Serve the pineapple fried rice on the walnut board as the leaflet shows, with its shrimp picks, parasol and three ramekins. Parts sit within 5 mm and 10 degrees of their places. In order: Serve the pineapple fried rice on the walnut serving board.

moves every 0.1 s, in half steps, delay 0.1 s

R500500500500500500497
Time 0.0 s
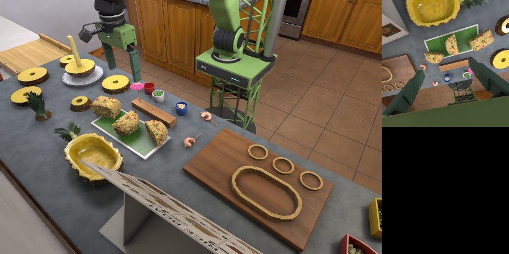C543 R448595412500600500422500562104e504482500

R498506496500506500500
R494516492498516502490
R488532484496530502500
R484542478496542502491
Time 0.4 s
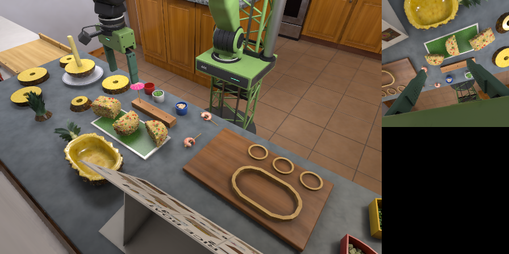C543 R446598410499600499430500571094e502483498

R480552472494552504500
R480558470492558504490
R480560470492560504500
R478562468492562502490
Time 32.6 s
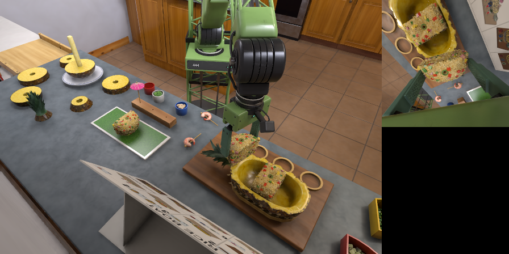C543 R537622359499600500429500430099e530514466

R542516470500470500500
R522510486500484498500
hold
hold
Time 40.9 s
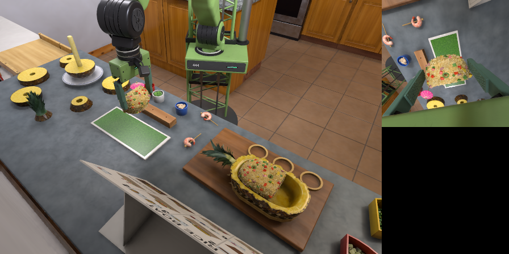C543 R461615403500600500440500420098e494493496

R606500431500502498500
R607500429
R607498429
R608500431498502500500
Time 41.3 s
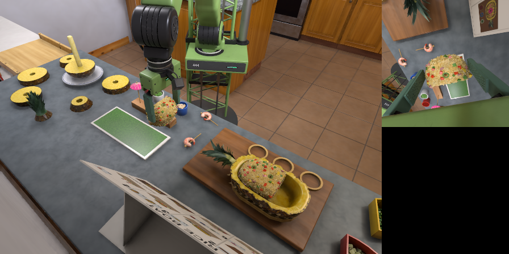C543 R484615388500600500439500421098e505497486

R608502431
R606498433
R606500431
R606500431
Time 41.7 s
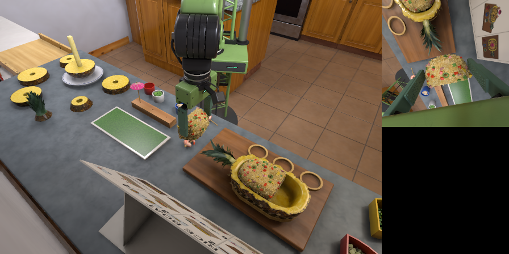C543 R510615371500600500438500421098e517504477

R606502431
R606502431500502500500
R607504429
R606508431
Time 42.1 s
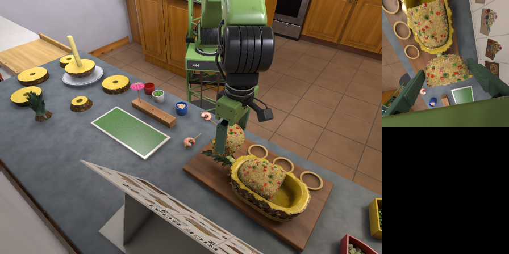C543 R531615358500600500438500422098e529515465

R606512431498500498500
R604520433498502498500
R596528437
R576534451
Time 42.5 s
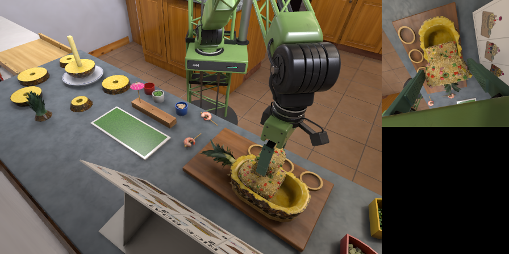C543 R554619344500600500437500422098e542530454

R550534466
R524520484
R508506494
hold
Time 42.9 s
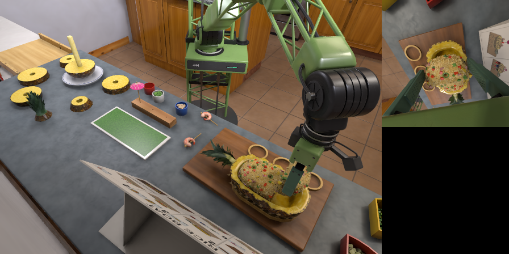C543 R563624338500600500437500422098e546536450

hold
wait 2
R498498502
hold
hold
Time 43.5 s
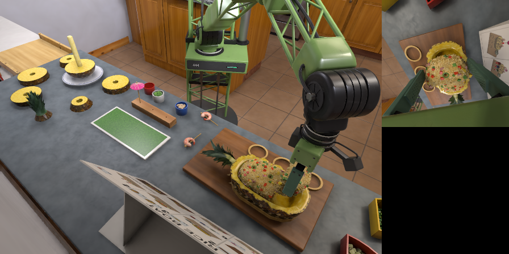C543 R563624338500600499437500422098e546536450

hold
R500524498
R500548498500502500500
R500560498
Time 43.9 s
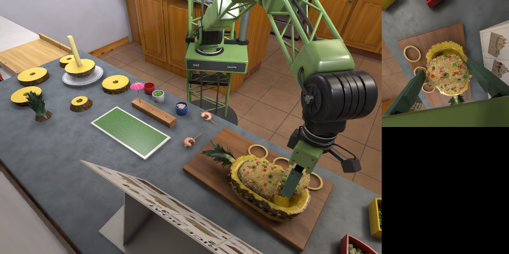C543 R563630337500600500436500423098e546538449

R498554502
R496548504
R496540504
R498522504
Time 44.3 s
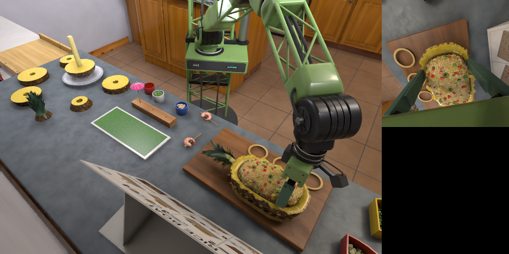C543 R562640338500600500436500423098e546540447

hold
hold
R500500500500500500514
hold
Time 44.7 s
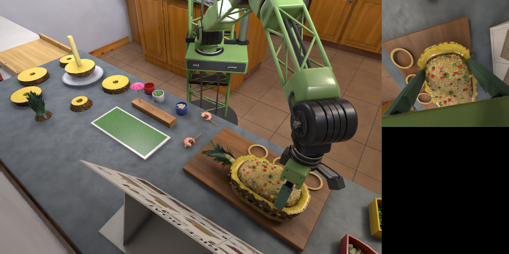C543 R562641338500600500436500423100e546541447

hold
hold
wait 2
R500476500
R500446500
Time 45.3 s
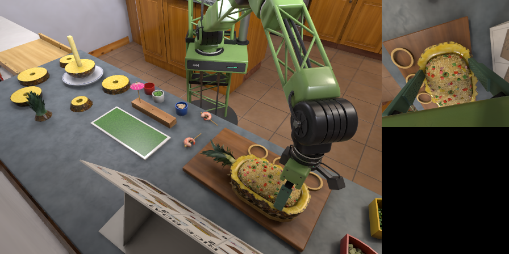C543 R562641338500600500436500423104e546540447

R498414500
R498400500
R500390500
R502388500
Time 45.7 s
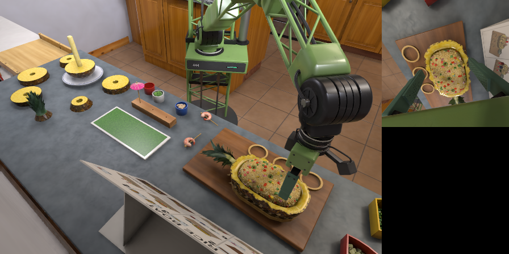C543 R562622338501600499436500423104e545534451

R500390500
R500388500
R500386500
R500392500
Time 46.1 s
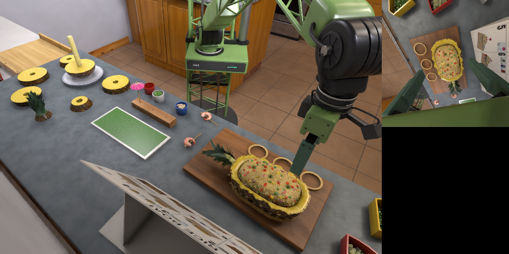C543 R562594338501600499436500423104e545531453

R500404500
R500420500
R500444498
R500462498
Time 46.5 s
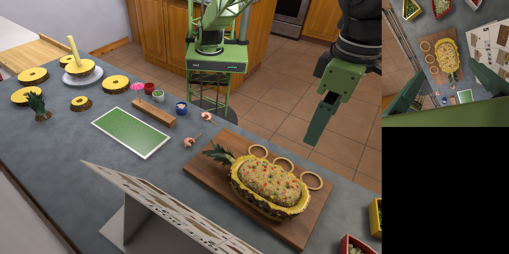C543 R562577338501600499436500423104e545534451

R500482500
R500496500
hold
hold
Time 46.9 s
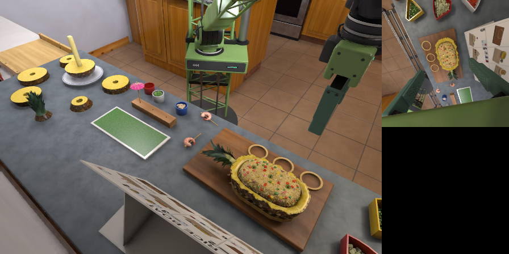C543 R562574338501600499436500423104e545535450

hold
hold
B500500499
B502502496
B504506493
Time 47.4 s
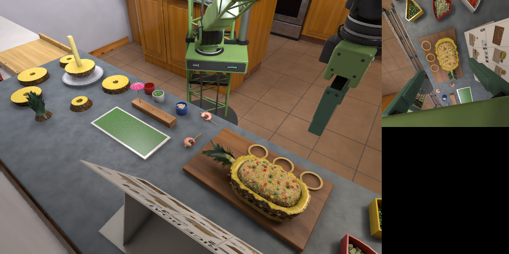C543 R562574338500600500436500423104e545535450

B505510489
B507513486
B509516482
B511519478
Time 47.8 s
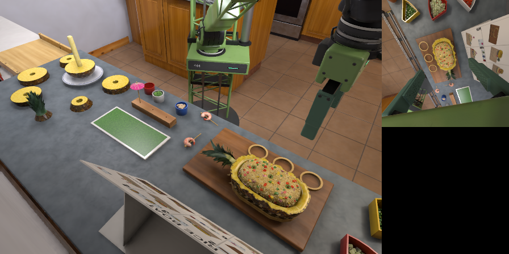C543 R556574334501600499433500426104e543535446

B513522475
B514526471
B515531468
B516534465
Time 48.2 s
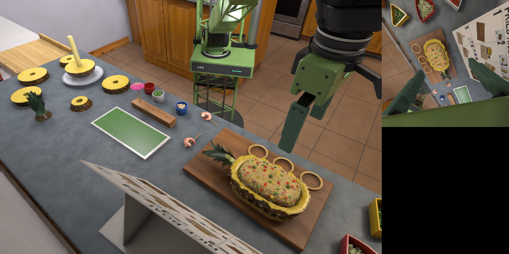C543 R544574325501600499428500431104e540535437

B517538462
B517541459
B517545457
B517549455
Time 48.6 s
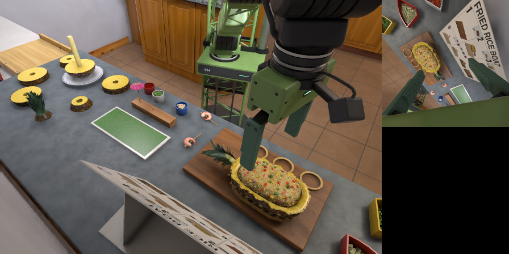C543 R527574315500600499420500440104e536535427

B516553452
B515557450
B514560448
B512563447
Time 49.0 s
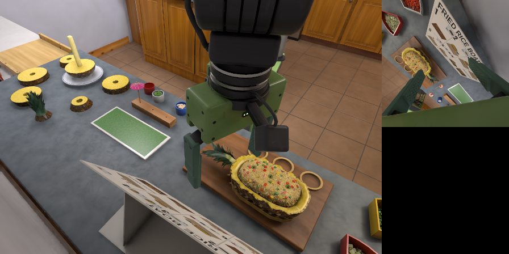C543 R507574307500600499412500452104e532535416

B509566446
B507568444
B505570443
B502571443
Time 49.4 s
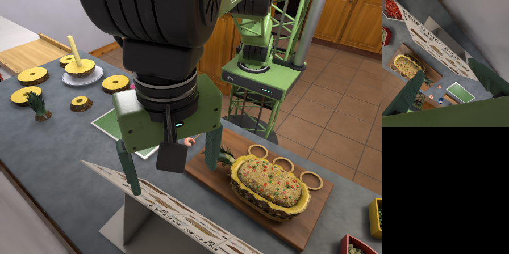C543 R487574303500600499405500468104e531535407

B498572442
B495572442
B492572442
B489571443
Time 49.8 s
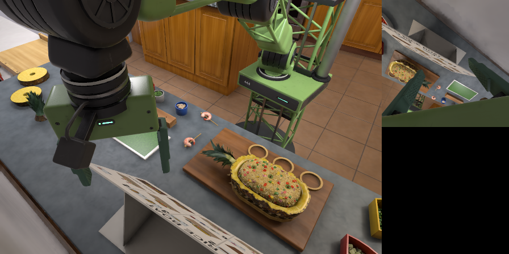C543 R471574307500600499401500484104e532535401

B487569444
B484566444
B481564445
B479562446
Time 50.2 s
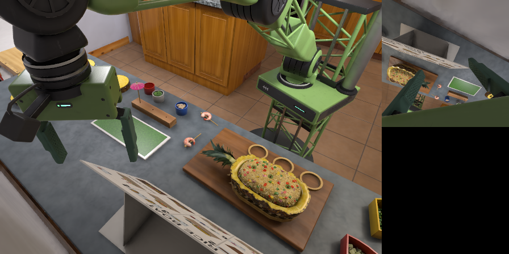C543 R458574317500600499400500501104e535535400

B478558448
B477554450
B476550452
B475547454
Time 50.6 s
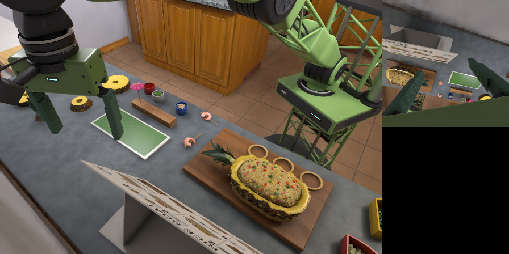C543 R451574331500600499401500517104e540535402

B475543457
B476539459
B477535462
B478532465
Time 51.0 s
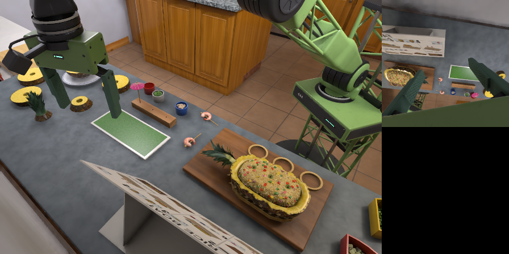C543 R448574347500600499404500529104e546535406

B479528468
B481524471
B483520474
B485517478
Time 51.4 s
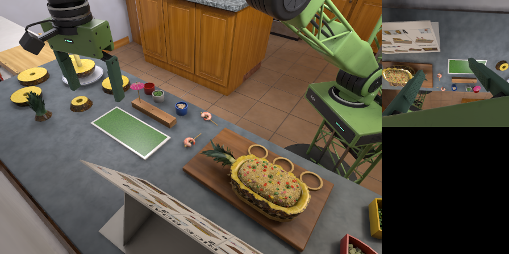C543 R448574360500600499408500538104e550535410

B488514481
B490511485
B492508489
B494506492
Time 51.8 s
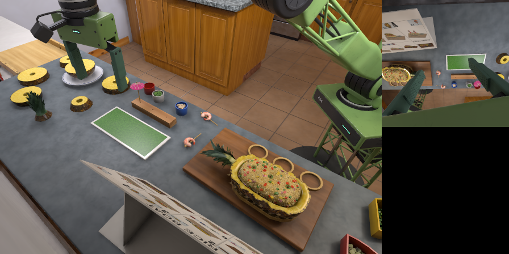C543 R448574369500600499410500543104e553535413

hold
hold
hold
hold
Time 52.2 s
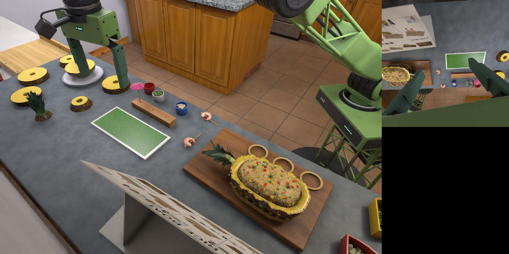C543 R448574370500600499410500544104e553535413

R502502502500502500483
R514516514498514494500
R530532528494528490460
R544546542492542484500
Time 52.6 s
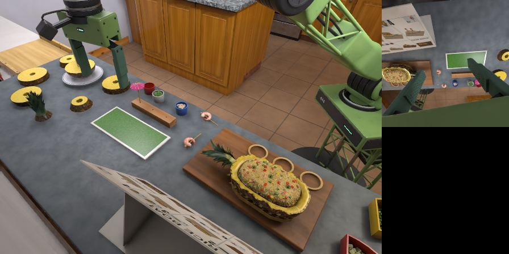C543 R450577372502600498414503550088e556530416

R554552550492550480468
R554562552494554478500
R556560554496556478495
R558560554498556476500
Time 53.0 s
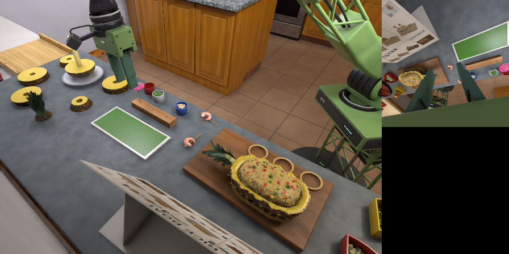C543 R461589383515598490440517578048e562519427

R556562556498554476500
R556564556500554478500
R556560556500556478500
R556562554502556478500
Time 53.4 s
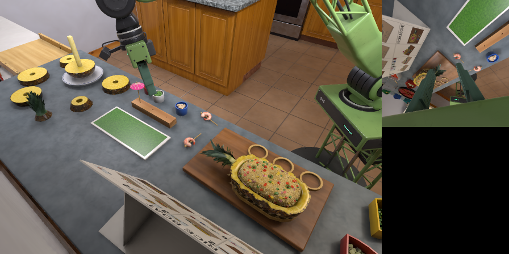C543 R474602395525595481480524595048e566512437

R554564558502556478500
R556564556502556480500
R554566558504556480500
R554566558504556480500
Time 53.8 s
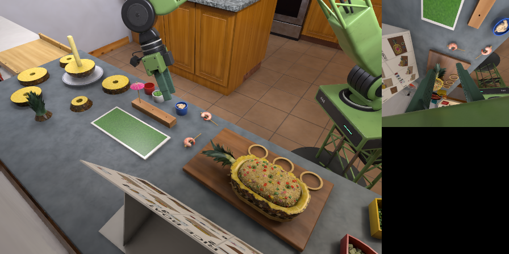C543 R485617407529591471525522594048e569507446

R554566558502556482500
R554566560502556484500
R552566558500556484500
R550566558500558484500
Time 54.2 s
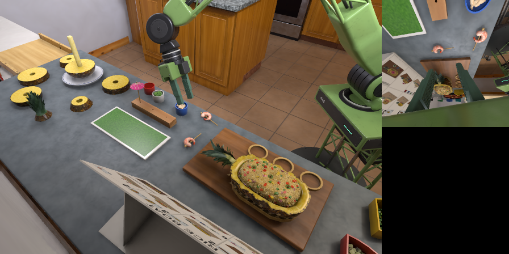C543 R497631420527588460564515575048e571504456

R552566560498558484500
R550566558498554484500
R546562554496552484500
R538552544496542486500
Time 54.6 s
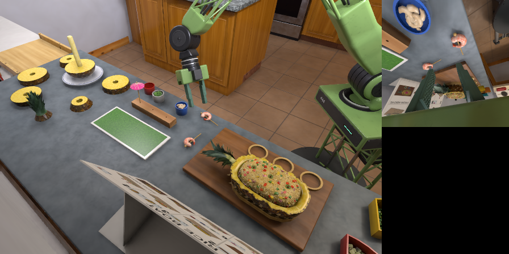C543 R508646433518584449591506541048e571504467

R530536534496532488500
R516520518498516494500
hold
hold
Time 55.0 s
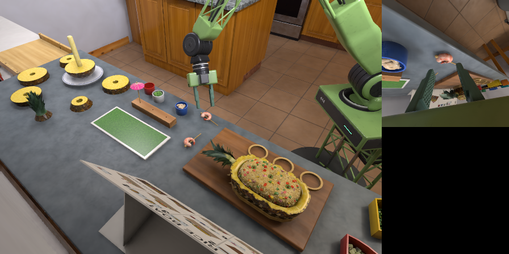C543 R513653439513582444597500523048e570505472

hold
hold
hold
R498500498
hold
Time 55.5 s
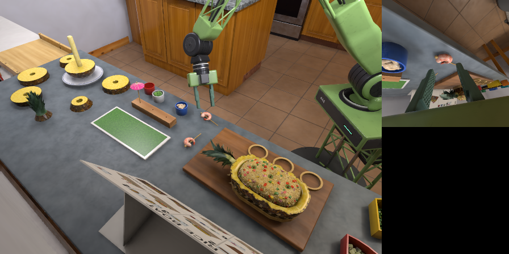C543 R513652439513582444597500523048e570505471

hold
hold
R500504498496506500500
R502508496492512498500
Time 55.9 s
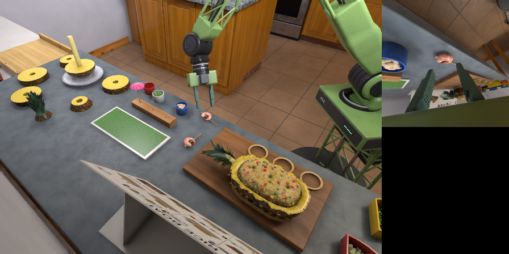C543 R512653438513582444597500523048e569505472

R502512494490516498500
R502514492488518498500
R504518490488518498500
R504524488490514498500
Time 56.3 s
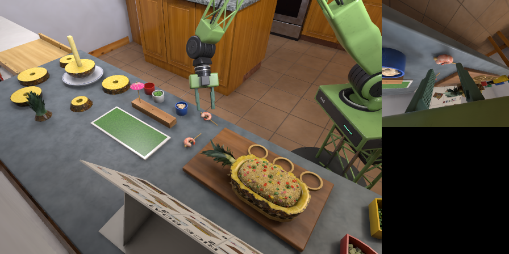C543 R513655437507577436599500511048e567507474

R500526486494506500500
R500526486
R502518490
R500510494500500500496
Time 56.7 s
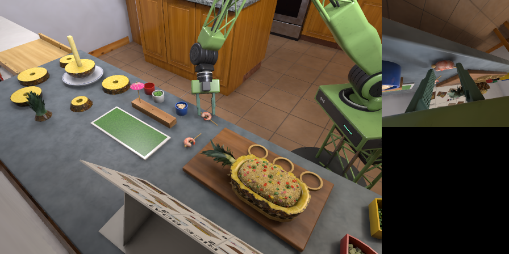C543 R513661434504574433600500506048e564511473

R500504498
R500504498
hold
hold
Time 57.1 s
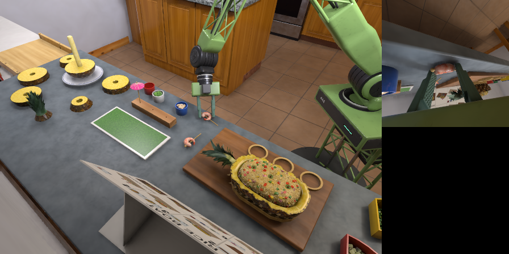C543 R514662434504574433600500506043e563511473

R500500498500500500492
hold
R500500500
hold
